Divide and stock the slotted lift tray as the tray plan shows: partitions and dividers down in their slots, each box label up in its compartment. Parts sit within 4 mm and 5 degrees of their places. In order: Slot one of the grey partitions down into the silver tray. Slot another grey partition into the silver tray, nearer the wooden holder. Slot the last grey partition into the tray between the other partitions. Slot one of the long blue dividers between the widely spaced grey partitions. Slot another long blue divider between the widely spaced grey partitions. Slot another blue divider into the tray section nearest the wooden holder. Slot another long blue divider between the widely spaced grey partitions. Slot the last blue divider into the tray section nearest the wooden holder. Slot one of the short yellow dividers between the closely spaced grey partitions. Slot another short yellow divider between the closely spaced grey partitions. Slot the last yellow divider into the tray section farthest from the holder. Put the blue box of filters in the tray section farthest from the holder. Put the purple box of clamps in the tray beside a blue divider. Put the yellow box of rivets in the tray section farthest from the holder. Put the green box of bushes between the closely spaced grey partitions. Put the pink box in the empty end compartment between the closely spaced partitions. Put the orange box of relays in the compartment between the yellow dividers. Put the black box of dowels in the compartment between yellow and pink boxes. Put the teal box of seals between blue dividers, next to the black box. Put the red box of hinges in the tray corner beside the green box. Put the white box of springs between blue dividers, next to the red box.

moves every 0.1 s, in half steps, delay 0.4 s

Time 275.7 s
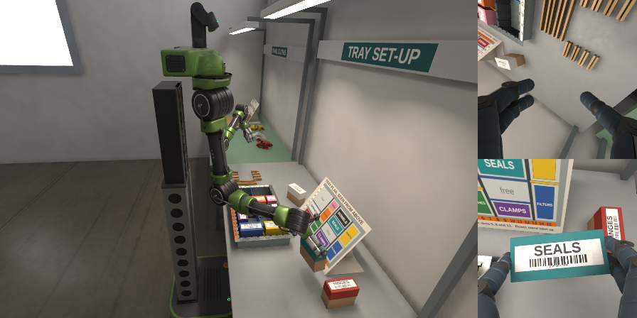C527 R579684435557582507526491404110t500437645i512564646m488564647e481647464 L519666656540584463470550581059t500539645i512462647m488462646e468646593

R454490621504506502500
R447490614504506502500
R441490612506506502500
R433490607506504502500
R425490602506504504500
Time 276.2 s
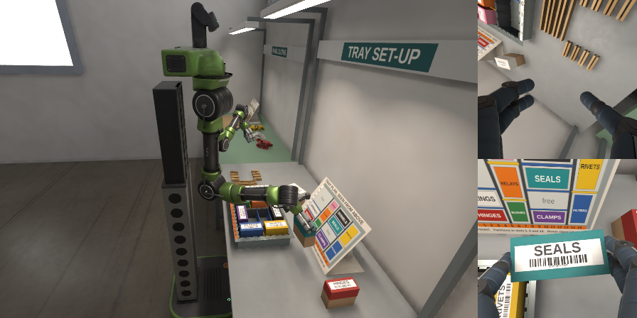C527 R573681463555584506521493403110t500437645i512564646m488564647e465647472 L519666657540584463470550581059t500539645i512462647m488462646e468646593

R416492598504504504500
R410492591504506504500
R405492587504506502500
R405494579506504502500
R421514562504502502500
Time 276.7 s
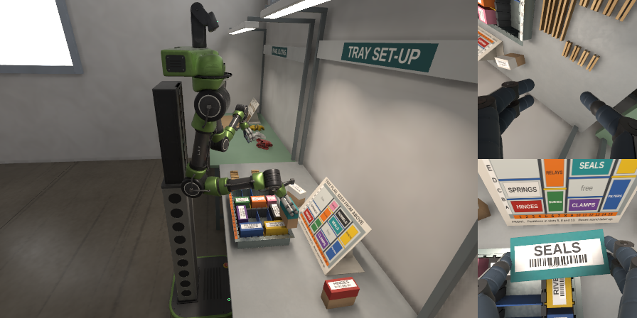C527 R559679488552585505517496401110t500437645i512564646m488564647e445643469 L519666657540584463470550581059t500539645i512462647m488462646e468646593

R444538542504502502500
R470558522
R487564509
R496544502
hold
